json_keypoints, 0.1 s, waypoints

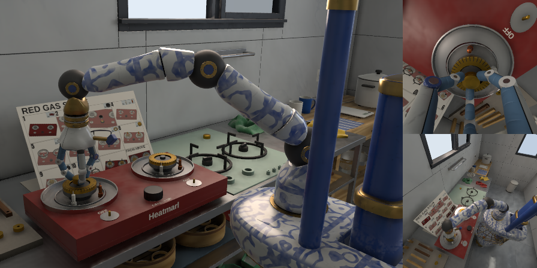R 472 438 129, 7 -3 -100, -18 98 -4, 27, tips 0 -19 146, 20 12 146, -20 12 146. Base. Camera -426 914 576, 66 -69 -31, -71 -70 4
{"arm": {"points": [464.0, 441.6, 248.6, 476.1, 415.1, 129.8, 467.7, 461.7, 128.0], "thumb": [0.0, -19.3, 145.9], "index": [19.7, 11.5, 145.9], "middle": [-19.9, 11.6, 145.9]}, "base": [0.0, 0.0, 0.000]}

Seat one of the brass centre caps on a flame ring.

{"arm": {"points": [464.1, 441.4, 241.4, 474.9, 422.5, 122.3, 469.3, 454.0, 121.1], "thumb": [0.0, -4.3, 138.9], "index": [-1.2, -0.8, 134.5], "middle": [2.0, 1.3, 134.8]}, "base": [0.1, 0.8, 0.000]}
